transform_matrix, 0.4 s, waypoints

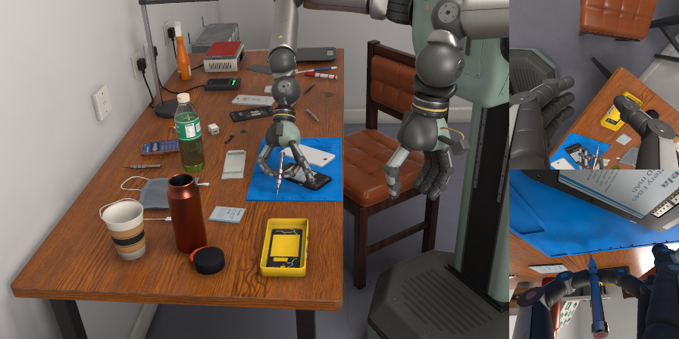R 542 -126 50, 39 51 -76, -79 61 1, 5, tips 0 -13 129, 23 81 144, 0 10 131, -23 81 144. L 472 291 216, 18 0 -98, 98 -2 18, 52, tips 0 36 145, 23 -34 146, 0 -34 146, -23 -34 146. Base. Camera 1056 971 770, -33 -80 -49, -90 42 -8
right matrix: -0.472 -0.791 0.390 0.542 -0.602 0.612 0.512 -0.126 -0.644 0.007 -0.765 0.050; gripper: 0.005; thumb: 0.000 -0.013 0.129; index: 0.023 0.081 0.144; middle: 0.000 0.010 0.131; ring: -0.023 0.081 0.144
left matrix: 0.014 0.983 0.182 0.472 1.000 -0.015 0.005 0.291 0.008 0.182 -0.983 0.216; gripper: 0.052; thumb: 0.000 0.036 0.145; index: 0.023 -0.034 0.146; middle: 0.000 -0.034 0.146; ring: -0.023 -0.034 0.146
base: 0.000 0.000 0.000

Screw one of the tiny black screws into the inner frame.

right matrix: -0.472 -0.791 0.390 0.543 -0.601 0.612 0.514 -0.128 -0.645 0.008 -0.764 0.046; gripper: 0.000; thumb: 0.000 0.009 0.110; index: 0.023 0.082 0.144; middle: 0.000 -0.023 0.102; ring: -0.023 0.082 0.144
left matrix: 0.014 0.983 0.182 0.472 1.000 -0.015 0.004 0.291 0.007 0.182 -0.983 0.216; middle: 0.000 -0.034 0.147; ring: -0.023 -0.034 0.147
